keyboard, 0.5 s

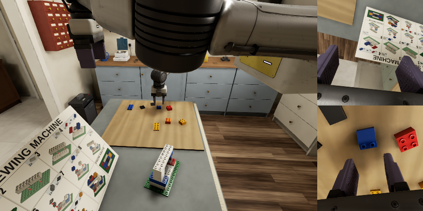R 1 474 870, 0 100 0, 100 0 -1, 44. L -191 107 461, 0 100 0, 3 0 -100, 94. Base. Camera 549, 0 50 87, 100 0 0

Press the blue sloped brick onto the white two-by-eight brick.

R> a1 f15 w22
